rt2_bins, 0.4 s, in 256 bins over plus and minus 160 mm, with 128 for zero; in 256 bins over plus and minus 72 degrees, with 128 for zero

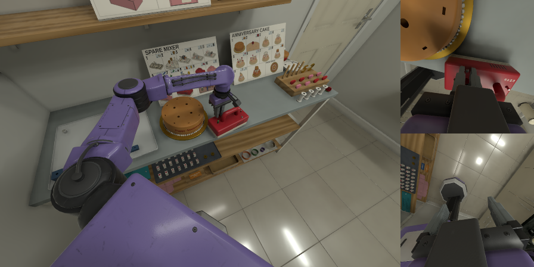R 341 -319 375, 0 0 -100, 0 -100 0, 94. L 586 215 86, 0 0 -100, 87 -49 0, 14. Base. Head 31 55. Camera 112 37 624, 49 29 -82, 52 -86 0

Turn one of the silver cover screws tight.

0 128 128 128 128 128 128 0 128 128 125 128 128 129 216 128 128 128 128 128
